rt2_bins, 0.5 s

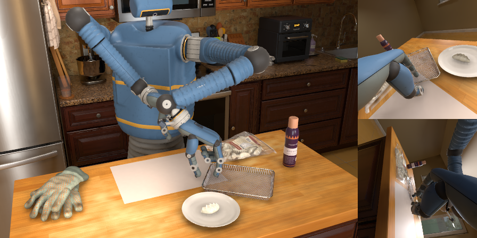R 427 342 105, 62 42 -67, -26 91 33, 25, tips 27 39 198, 28 111 200, 11 70 120, -19 65 107. L 575 546 36, 12 13 -98, 30 -95 -9, 26, tips 26 -39 198, 28 -111 200, 11 -70 119, -19 -65 106. Camera 1770 990 788, -84 -39 -38, -42 91 -2

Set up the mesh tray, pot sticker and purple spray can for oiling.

0 148 174 125 128 129 125 213 128 128 128 128 128 128 128 128 128 128 128 128 131 180 169 125 127 121 213 128 128 128 128 128 128 128 128 128 128 128 128
